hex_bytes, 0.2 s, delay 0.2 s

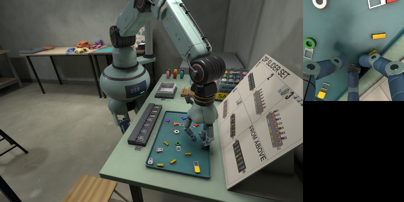R 142 401 432, 0 100 0, 98 0 -17, 22, tips 0 -19 147, 16 9 147, -17 9 147. Base. Camera 433, -4 48 88, 100 8 0

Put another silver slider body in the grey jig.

8007F8807800800800D8E800800800800800800800800800800800800
